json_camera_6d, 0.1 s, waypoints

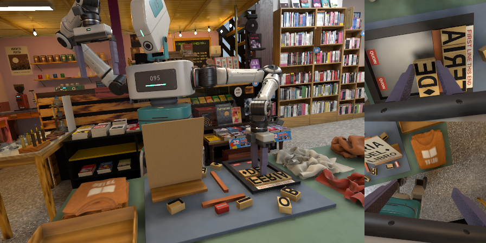R -319 -186 731, 8 98 20, -98 4 20, 128. L 321 198 791, 8 98 20, 20 18 -96, 50. Base. Camera 423, -8 -98 -20
{"right": {"position": [-0.319, -0.186, 0.731], "rotation": [-0.190, 0.214, -0.958, -0.979, 0.039, 0.202], "gripper": 0.128}, "left": {"position": [0.321, 0.198, 0.791], "rotation": [0.976, -0.116, 0.185, 0.204, 0.183, -0.962], "gripper": 0.050}, "base": [0.000, 0.000, 0.000]}

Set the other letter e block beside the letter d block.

{"right": {"position": [-0.320, -0.186, 0.732], "rotation": [-0.190, 0.214, -0.958, -0.978, 0.039, 0.203], "gripper": 0.128}, "left": {"position": [0.319, 0.200, 0.790], "rotation": [0.976, -0.117, 0.185, 0.204, 0.183, -0.962], "gripper": 0.056}, "base": [-0.001, 0.000, 0.000]}
